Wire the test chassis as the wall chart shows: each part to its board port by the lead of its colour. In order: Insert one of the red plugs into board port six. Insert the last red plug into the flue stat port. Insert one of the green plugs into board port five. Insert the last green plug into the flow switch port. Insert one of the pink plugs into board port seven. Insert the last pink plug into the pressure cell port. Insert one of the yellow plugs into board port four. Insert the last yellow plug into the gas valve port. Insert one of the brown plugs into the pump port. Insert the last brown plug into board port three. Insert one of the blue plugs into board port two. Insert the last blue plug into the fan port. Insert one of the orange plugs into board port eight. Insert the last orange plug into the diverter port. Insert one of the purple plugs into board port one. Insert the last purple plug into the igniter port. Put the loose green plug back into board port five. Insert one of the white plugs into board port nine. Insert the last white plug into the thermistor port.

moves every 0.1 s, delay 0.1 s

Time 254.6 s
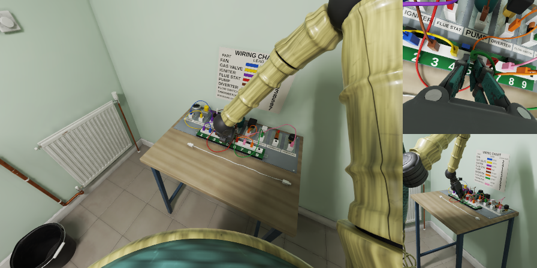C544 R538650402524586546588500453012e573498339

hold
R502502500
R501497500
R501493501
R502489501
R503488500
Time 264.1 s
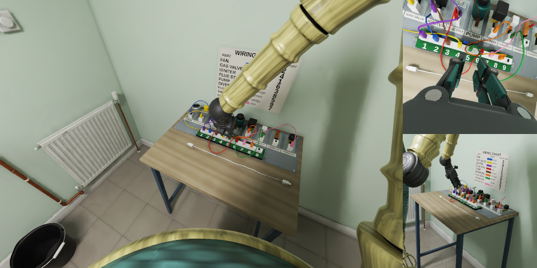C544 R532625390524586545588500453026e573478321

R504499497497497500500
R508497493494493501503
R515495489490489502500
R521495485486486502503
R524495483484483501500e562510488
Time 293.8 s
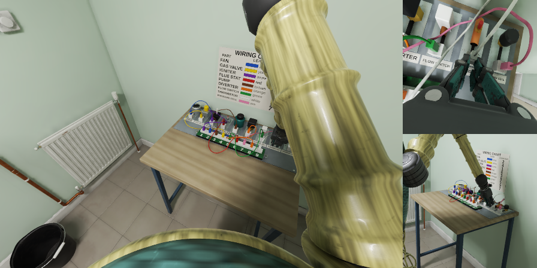C544 R604652397524586544588500453012e533501339

hold
hold
R499505500
R499507500
R499509500
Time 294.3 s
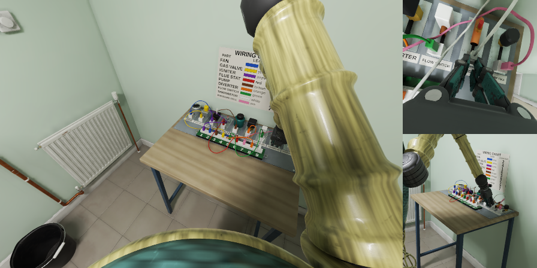C544 R604652397524586545588500453012e532502340

R499511500
R499512500
hold
R499506500
R499504500
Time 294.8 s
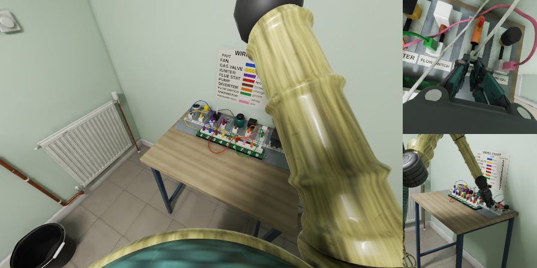C544 R604654398525586545588500452012e531504341

R499501500
R499499500
R499498499
hold
hold
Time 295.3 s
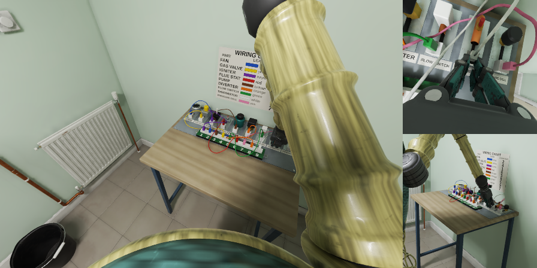C544 R604653397524587544588500453012e534502340

R499498500500500500514
hold
hold
hold
R499496498
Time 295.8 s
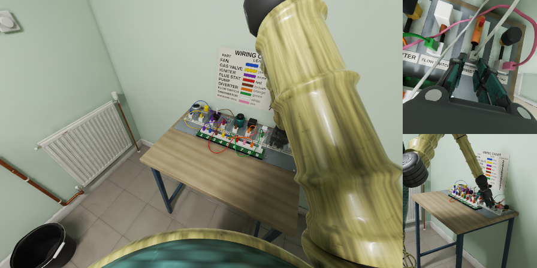C544 R604653397524587544588500453026e535501340

R498491496e497492494
R496482492e497484488
R494474488e499474482
R493468486e501467476
R492465485e504464472
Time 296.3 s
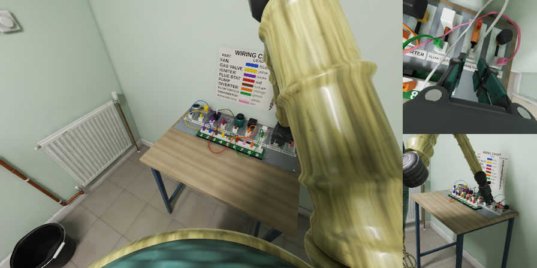C544 R602642392524587544588500453026e533491332

R492466485e506464470
R492468486e508466470
R494473488e510471473
R496481492e509479480
R497489495e507488488
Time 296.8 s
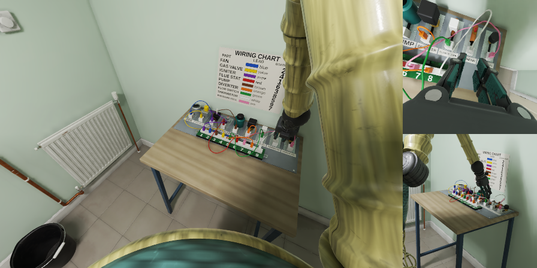C544 R598627386524587544588500453026e535477319

Re505494495
hold
hold
hold
R493496500501500500503
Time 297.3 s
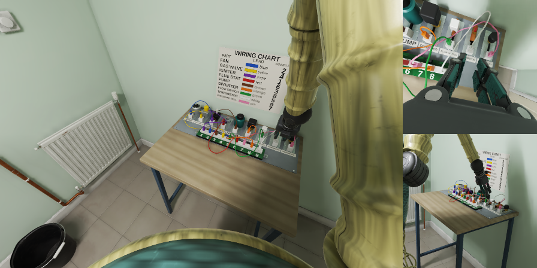C544 R598626385523587544588500453026e537474316

R487492499501501499503
R490493499501501499503e491497493
Re508495496
Re518494497
Re518494497
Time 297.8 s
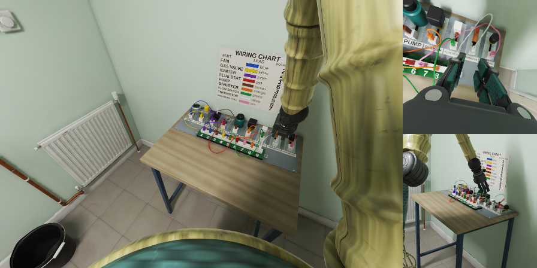C544 R594623385524586545588500452029e536472313

Re516495497
Re514496497
Re513496498
Re512497498
Re512497498
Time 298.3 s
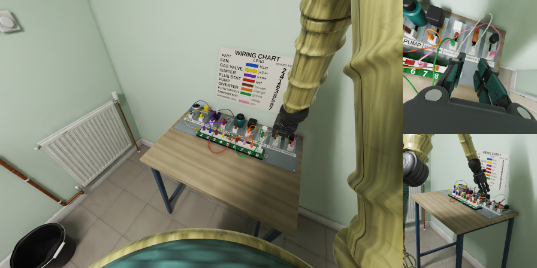C544 R594623385524586545588500452029e544469312

Re512497498
Re511497498
R499500499500500500511e508498498
R487493499502501499500e487496493
R473485499504502497500e462495487
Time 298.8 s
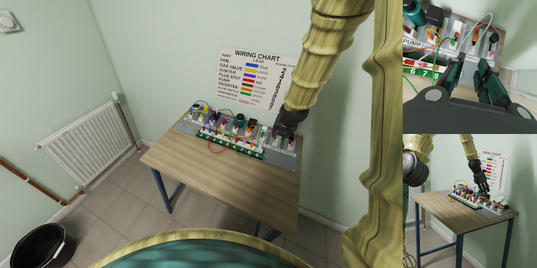C544 R591622385525586546587501452040e545468310

R476486498
R488494499e492497494
R500500500e509497498
Re513497499
Re514497499
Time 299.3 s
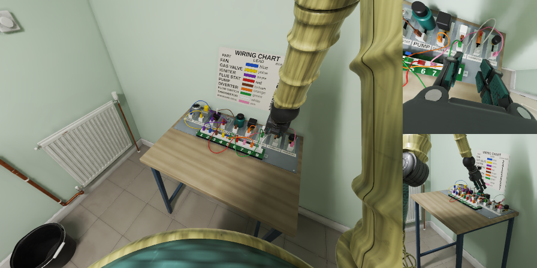C544 R586619384527584547587500450040e538466306

Re513497499
R499499500e513497498
Re515498498
Re516498498
Re518497498
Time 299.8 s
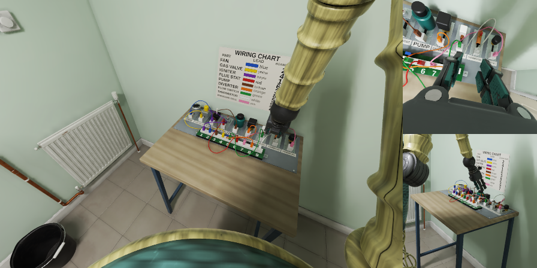C544 R586619384527584547587500451040e546465306

Re519497498
R500500499500500500521e521498498
R487495499502501499500e502496494
R465486498505502497540e467493487
R449481496507503495531e440494483
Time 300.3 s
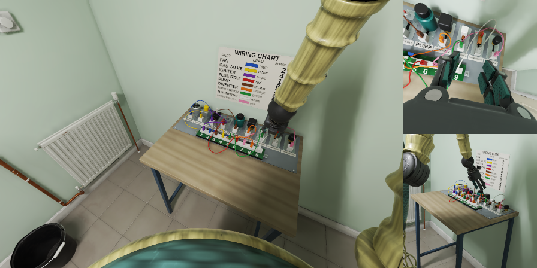C544 R578616384529582550586500449076e547462302

R444482496508504495525e435498482
R450489497507504495500e453500485
R459494498506503496518e478501491
R469497498505502497500e497499497
R477498499504501498500e509499502
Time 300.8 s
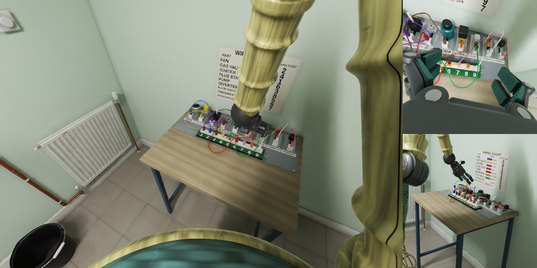C544 R554610382540572557583500444112e527462296

R486499500502501499500e512499504
R495500500e507499502
Re503499501
hold
hold
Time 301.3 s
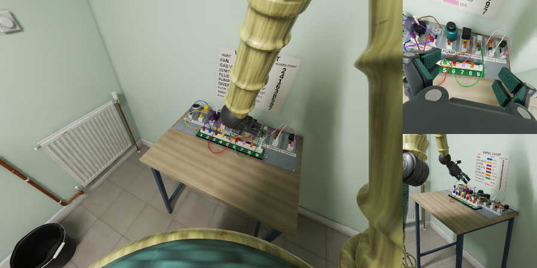C544 R551610382541570558582500443112e530462297

hold
hold
hold
hold
hold
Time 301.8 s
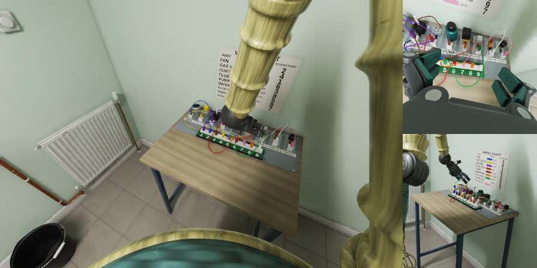C544 R551610382541570558582500443112e530461297

hold
hold
hold
hold
hold
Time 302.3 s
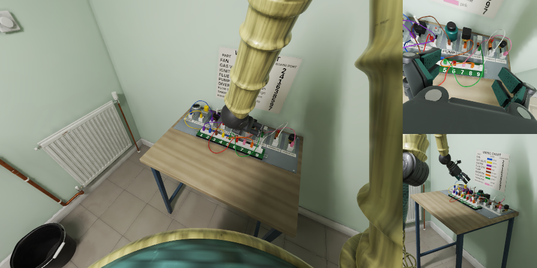C544 R551610382541570558582500443112e530461297

done
